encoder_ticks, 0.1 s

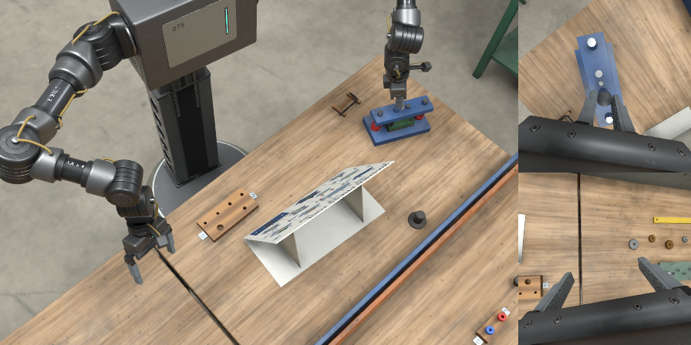R joints 107 53 -116 112 -67 -18 -57, 560 -391 271, 40 -11 -91, 35 -90 26, 110. L joints 99 70 -123 111 -67 -20 -1, 433 528 167, 16 20 -97, 77 -64 -1, 25. Torso joints 908. Base. Camera 1124 -446 1679, -40 26 -88, 53 85 1
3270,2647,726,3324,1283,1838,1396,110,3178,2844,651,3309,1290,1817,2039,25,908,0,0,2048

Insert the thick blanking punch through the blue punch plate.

3270,2648,726,3324,1283,1838,1396,110,3168,2841,651,3306,1299,1812,2038,0,908,0,0,2048
